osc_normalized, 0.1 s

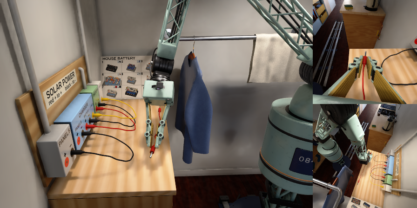R 329 -600 97, 72 9 -69, 12 -99 0, 14. Base. Camera 935 -405 541, -87 -26 -41, -28 96 -2

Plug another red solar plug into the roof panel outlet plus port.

[0.064, -0.059, 0.023, -0.006, -0.002, -0.147, 1.00, 0.000, 0.000, 0.000]
